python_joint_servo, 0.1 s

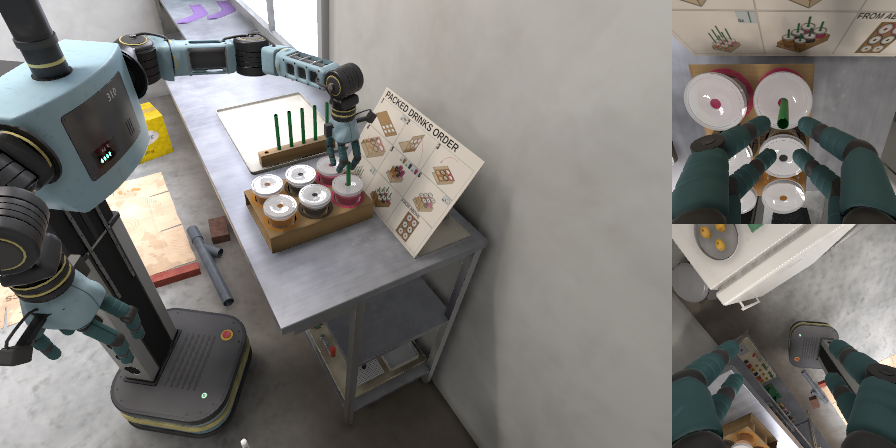R joints 129 102 -102 126 -80 116 21, 308 -413 1188, 0 1 -100, -100 -9 0, 84, tips 18 -50 132, 19 50 131, -19 50 131, -19 -50 131. L joints 83 36 -78 73 -98 94 -19, 574 213 1073, 1 -1 -100, 57 -82 2, 25, tips 18 21 131, 19 -20 132, -19 -15 132, -19 17 132. Torso joints 809. Base. Camera 673 -648 1698, -9 71 -70, 99 14 1
right.servo_j([2.255, 1.785, -1.785, 2.194, -1.402, 2.019, 0.374])
right.gripper.move(0.084)
right.move_thumb(0.018, -0.050, 0.132)
right.move_index(0.019, 0.050, 0.131)
right.move_middle(-0.019, 0.050, 0.131)
right.move_ring(-0.019, -0.050, 0.131)
left.servo_j([1.441, 0.621, -1.370, 1.268, -1.704, 1.640, -0.332])
left.gripper.move(0.025)
left.move_thumb(0.018, 0.021, 0.131)
left.move_index(0.019, -0.020, 0.132)
left.move_middle(-0.019, -0.015, 0.132)
left.move_ring(-0.019, 0.017, 0.132)
torso.move(0.809)
base.move(0.000, 0.000, 0.000)

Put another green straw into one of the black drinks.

right.servo_j([2.255, 1.785, -1.784, 2.196, -1.401, 2.020, 0.376])
right.move_middle(-0.019, 0.050, 0.132)
left.servo_j([1.480, 0.730, -1.336, 1.407, -1.663, 1.712, -0.301])
left.gripper.move(0.034)
left.move_thumb(0.018, 0.025, 0.131)
left.move_index(0.019, -0.026, 0.131)
left.move_middle(-0.019, -0.025, 0.131)
left.move_ring(-0.019, 0.025, 0.131)
